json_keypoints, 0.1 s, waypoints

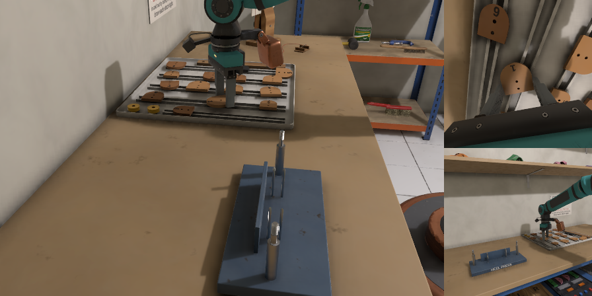R 755 22 830, 0 0 -100, 52 -85 0, 59. Camera 589 957 1213, 16 -86 -48, -98 -18 1
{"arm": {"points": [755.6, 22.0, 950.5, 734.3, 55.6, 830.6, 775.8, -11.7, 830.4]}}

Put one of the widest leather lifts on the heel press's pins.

{"arm": {"points": [739.0, 70.7, 1028.2, 712.2, 94.6, 908.3, 765.4, 47.2, 908.1]}}
